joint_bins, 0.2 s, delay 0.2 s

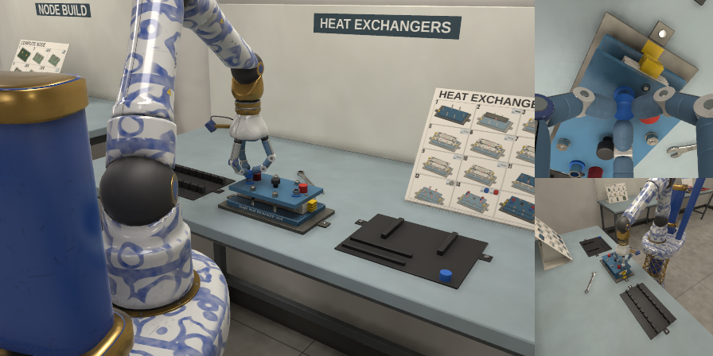R joints -14 29 -22 100 13 54 8, 524 -28 88, 0 0 -100, 92 -38 0, 15, tips 0 -16 132, 14 8 132, -13 7 132. Torso joints 504. Base. Camera -546 -354 496, 91 24 -35, 25 -97 -1

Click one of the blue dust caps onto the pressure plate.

129 130 129 129 129 124 127 0 128 128 128 128 128 128 128 128 128 128 128 128 128
